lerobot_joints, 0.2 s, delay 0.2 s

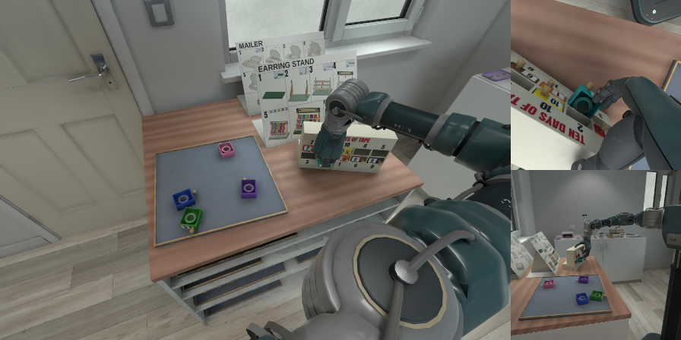R joints 93 118 -99 111 -105 75 51, 272 -618 955, 44 -65 -62, -35 52 -78, 82, tips 15 -2 124, 24 95 125, 6 95 125, -10 40 66, -22 39 59. Torso joints 703. Base. Head -50 48. Camera 101 -67 1423, 43 -51 -74, -77 -64 0
{"j1.pos": 93.3, "j2.pos": 117.6, "j3.pos": -99.3, "j4.pos": 110.6, "j5.pos": -105.2, "j6.pos": 74.9, "j7.pos": 51.1, "grip.pos": 85, "thumb_x.pos": 15.2, "thumb_y.pos": -1.9, "thumb_z.pos": 124.2, "index_x.pos": 24.3, "index_y.pos": 94.6, "index_z.pos": 124.9, "middle_x.pos": 6.0, "middle_y.pos": 95.3, "middle_z.pos": 125.1, "ring_x.pos": -9.9, "ring_y.pos": 40.3, "ring_z.pos": 66.2, "little_x.pos": -21.6, "little_y.pos": 39.2, "little_z.pos": 59.3, "t1.pos": 703.3, "forward.pos": 0.0, "left.pos": 0.0, "turn_left.pos": 0.0, "pan.pos": -50.0, "tilt.pos": 47.7}

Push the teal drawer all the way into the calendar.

{"j1.pos": 92.2, "j2.pos": 118.8, "j3.pos": -101.5, "j4.pos": 113.4, "j5.pos": -108.4, "j6.pos": 71.6, "j7.pos": 54.4, "grip.pos": 86, "thumb_x.pos": 14.9, "thumb_y.pos": -2.0, "thumb_z.pos": 123.9, "index_x.pos": 23.5, "index_y.pos": 96.0, "index_z.pos": 124.9, "middle_x.pos": 7.0, "middle_y.pos": 96.0, "middle_z.pos": 125.0, "ring_x.pos": -9.9, "ring_y.pos": 40.3, "ring_z.pos": 66.7, "little_x.pos": -21.2, "little_y.pos": 39.5, "little_z.pos": 58.5, "t1.pos": 698.1, "forward.pos": -0.1, "left.pos": 0.2, "turn_left.pos": 0.0, "pan.pos": -49.9, "tilt.pos": 47.7}
